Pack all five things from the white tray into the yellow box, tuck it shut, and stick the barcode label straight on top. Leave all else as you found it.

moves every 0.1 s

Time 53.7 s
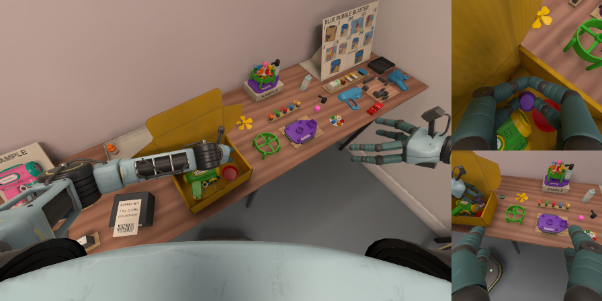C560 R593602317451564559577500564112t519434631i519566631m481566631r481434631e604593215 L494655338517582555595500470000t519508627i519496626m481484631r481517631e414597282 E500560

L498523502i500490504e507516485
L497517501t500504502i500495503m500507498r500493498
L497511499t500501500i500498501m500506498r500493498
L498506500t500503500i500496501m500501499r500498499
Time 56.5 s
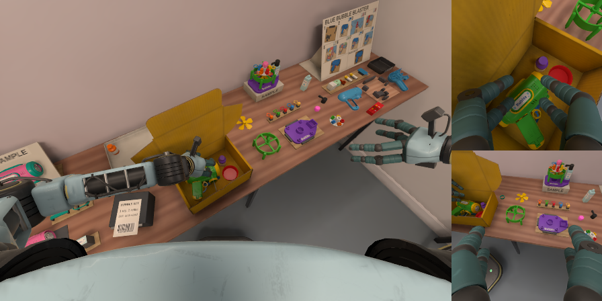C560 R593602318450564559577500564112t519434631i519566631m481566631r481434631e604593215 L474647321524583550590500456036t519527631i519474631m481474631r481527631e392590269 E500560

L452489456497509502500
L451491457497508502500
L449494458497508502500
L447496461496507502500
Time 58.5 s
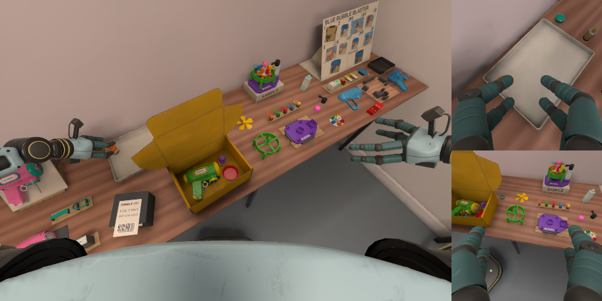C560 R593602318451564559577500564112t519434631i519566631m481566631r481434631e605593215 L384643339519580557595499470036t519527631i519474631m481474631r481527631e370554244 E500560

L461510540510492498500
L470513530509494499500
L480514520506496499500
L491511509
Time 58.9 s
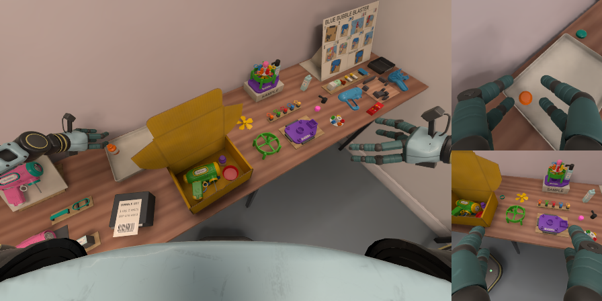C560 R593602318451564559577500564112t519434631i519566631m481566631r481434631e605593215 L373647350517574565597499476036t519527631i519474631m481474631r481527631e372565249 E500560

L497506503
hold
hold
hold
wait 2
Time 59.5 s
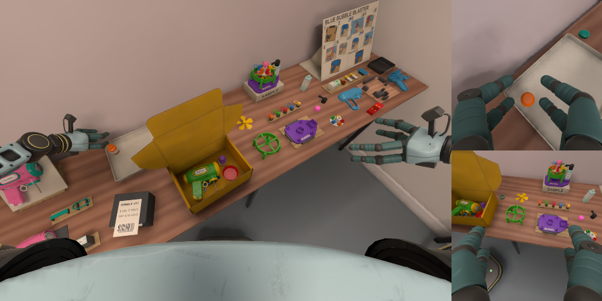C560 R593602318451564559577500564112t519434631i519566631m481566631r481434631e605593215 L373648350517573566597500476036t519527631i519474631m481474631r481527631e373567250 E500560

L503499500
hold
hold
hold
hold
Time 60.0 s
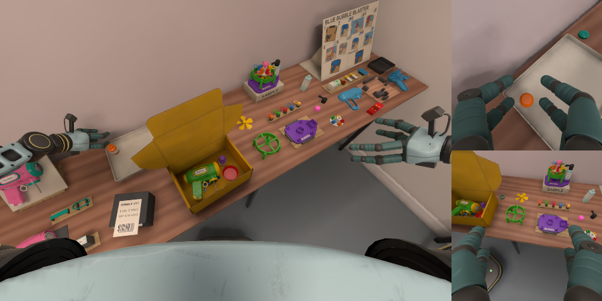C560 R593602318451564559577500564112t519434631i519566631m481566631r481434631e605593215 L374648351517573566597500476036t519527631i519474631m481474631r481527631e373567250 E500560

L501509500e502504505
L501518501
L501525503
L501527503t500495500i500505500m500506500r500495500
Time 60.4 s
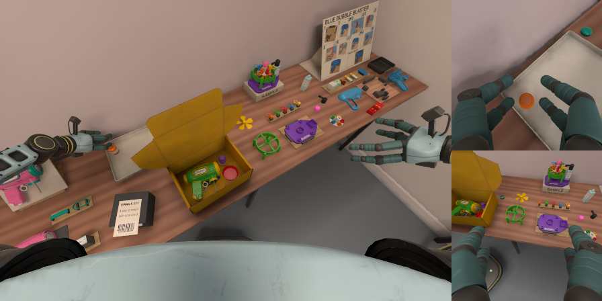C560 R593602318451564559577500564112t519434631i519566631m481566631r481434631e605593215 L374653352517573566597499476036t519527631i519474631m481474631r481527631e374570252 E500560

L501526503t500489500i500511500m500512500r500489500
L501522502t500489500i500511500m500512500r500489500
L501514501t500499500i500503500m500503500r500497500
Lt500494498i500510497m500510497r500490497
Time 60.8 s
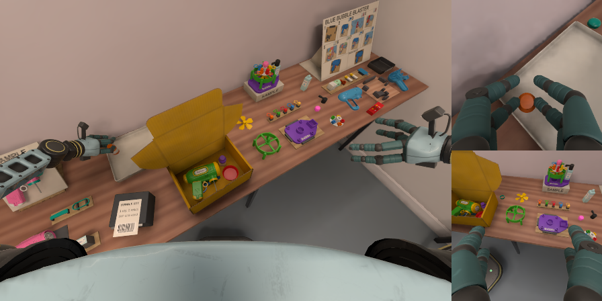C560 R593602318451564559577500564112t519434631i519566631m481566631r481434631e605593215 L374661353517573566597499476017t519517631i519483631m481483631r481518631e378577255 E500560

Lt500490496i500517493m500518492r500482493
L500500499t500485494i500521490m500523489r500478490
Lt500490496i500516493m500521490r500479491
L500499499i500508496
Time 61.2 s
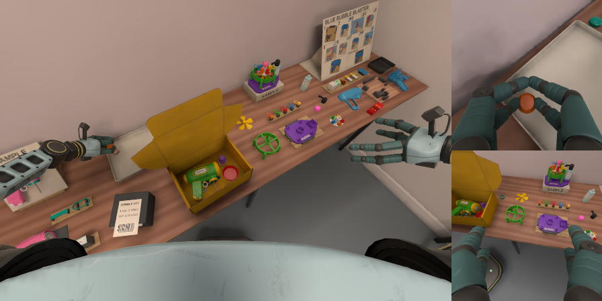C560 R593602318451564559577500564112t519434631i519566631m481566631r481434631e605593215 L374662353517573566597500476000t519508627i519496625m481484630r481517630e378577255 E500560

L500495499t500501501i500499501m500512496r500488496
L500490499t500507503i500490504m500503499r500497499
L500482499t500507503i500489504
L500476499t500503501i500495502m500507498r500493498
